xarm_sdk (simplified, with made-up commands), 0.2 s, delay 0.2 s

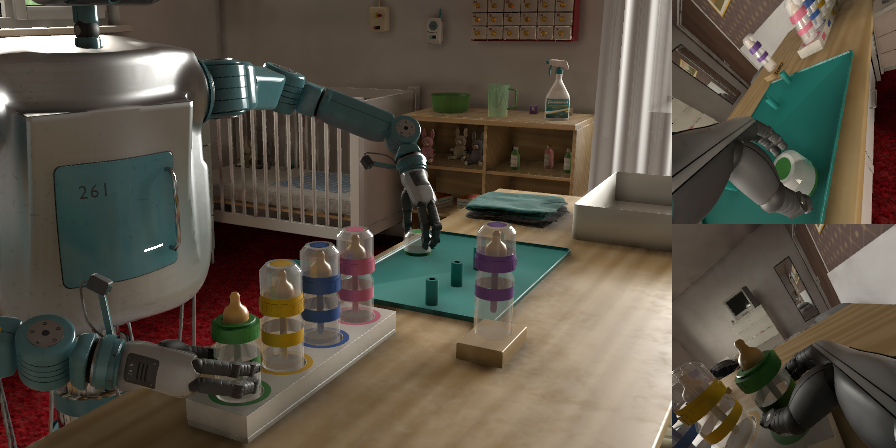R 507 -50 874, 6 96 -26, 100 -6 0, 48, tips 15 13 124, 21 75 125, 4 76 125. L 198 632 839, 0 0 -100, -93 36 0, 70, tips 16 -4 124, 21 -89 125, 4 -89 126. Base. Camera 1260 -578 1291, -71 66 -25, 68 73 -1
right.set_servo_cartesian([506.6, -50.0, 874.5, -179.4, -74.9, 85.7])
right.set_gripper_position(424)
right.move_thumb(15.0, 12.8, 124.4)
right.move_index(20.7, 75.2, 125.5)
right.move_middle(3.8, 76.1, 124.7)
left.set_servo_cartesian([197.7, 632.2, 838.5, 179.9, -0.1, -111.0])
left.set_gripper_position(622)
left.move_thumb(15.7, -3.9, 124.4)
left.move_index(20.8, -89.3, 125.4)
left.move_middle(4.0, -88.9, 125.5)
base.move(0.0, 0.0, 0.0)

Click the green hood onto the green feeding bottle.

right.set_servo_cartesian([506.6, -50.0, 874.4, -179.3, -75.0, 85.6])
right.set_gripper_position(292)
right.move_thumb(18.5, 54.4, 111.5)
right.move_index(20.1, 49.2, 117.7)
right.move_middle(4.7, 60.0, 119.9)
left.set_servo_cartesian([197.3, 632.0, 835.9, 179.8, 0.0, -111.0])
left.set_gripper_position(542)
left.move_thumb(14.7, -8.9, 124.4)
left.move_index(20.9, -84.3, 125.4)
left.move_middle(4.0, -83.9, 125.5)
